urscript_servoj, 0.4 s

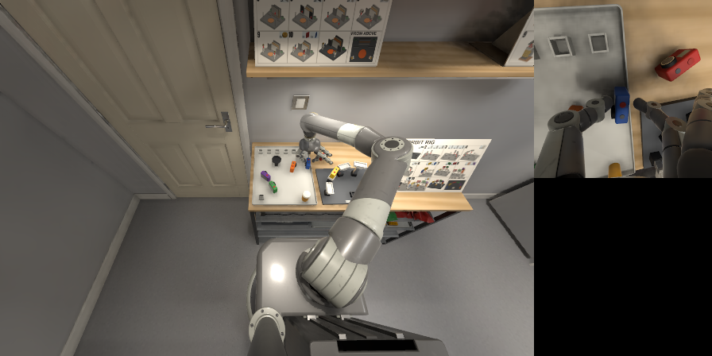R joints 43 82 67 81 122 -89 -18, 691 -102 49, -2 -16 -99, -16 -97 16, 35, tips 0 -30 175, 30 122 159, 0 28 178, -30 125 157. Torso joints 873. Base. Camera 10 156 889, 55 -1 -84, -1 -100 0
servoj([0.7422, 1.4298, 1.1635, 1.4059, 2.1259, -1.5543, -0.3222])
rq_move(197)
set_thumb([0.000, -0.030, 0.175])
set_index([0.030, 0.122, 0.159])
set_middle([0.000, 0.028, 0.178])
set_ring([-0.030, 0.125, 0.157])
set_torso([0.873])
set_base([0.000, 0.000, 0.0000])

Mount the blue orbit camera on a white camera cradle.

servoj([0.7414, 1.4342, 1.1607, 1.4046, 2.1191, -1.5484, -0.3228])
rq_move(198)
set_thumb([0.000, -0.029, 0.175])
set_index([0.030, 0.126, 0.156])
set_middle([0.000, 0.026, 0.178])
set_ring([-0.030, 0.124, 0.158])
set_base([0.000, 0.000, -0.0002])
